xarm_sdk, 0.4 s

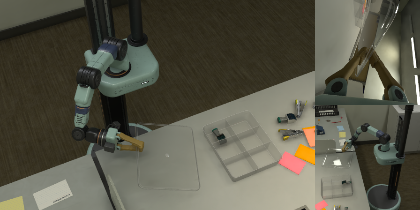R 444 -57 132, 60 79 -9, 6 7 100, 2. Camera 1326 -342 1463, -59 24 -77, 40 91 -3
arm.set_servo_cartesian([443.7, -57.4, 131.6, 95.3, -0.2, 142.7])
arm.set_gripper_position(15)

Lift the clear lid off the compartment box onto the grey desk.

arm.set_servo_cartesian([440.8, -80.2, 84.0, 98.8, 0.5, 140.8])
arm.set_gripper_position(202)
